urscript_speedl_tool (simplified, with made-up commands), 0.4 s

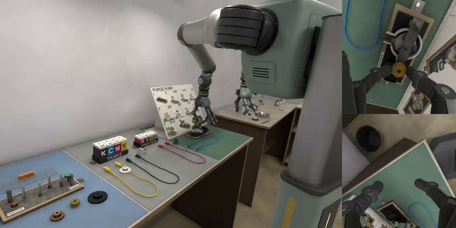R 454 279 1227, -1 100 1, 35 1 -94, 50, tips 0 -35 145, 23 103 129, 0 33 147, -23 101 131. L 200 340 1166, 1 100 1, -92 0 40, 20, tips 0 20 145, 23 -87 141, 0 -18 147, -23 -90 139. Base. Camera 427, 2 26 97, 100 -7 0

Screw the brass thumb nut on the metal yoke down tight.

right: speedl(in_tool([0.000, 0.000, 0.000, 0.00, 0.00, 0.00]), a=5)
right: rq_move(154)
right: set_thumb([0.000, 0.000, 0.000])
right: set_index([0.000, 0.000, 0.000])
right: set_middle([0.000, 0.000, 0.000])
right: set_ring([0.000, 0.000, 0.000])
left: speedl(in_tool([-0.002, 0.000, 0.001, 0.00, -0.01, 1.96]), a=5)
left: rq_move(244)
left: set_thumb([0.000, 0.000, 0.000])
left: set_index([0.000, 0.000, 0.000])
left: set_middle([0.000, 0.000, 0.000])
left: set_ring([0.000, 0.000, 0.000])
set_base([0.000, 0.000, 0.000])
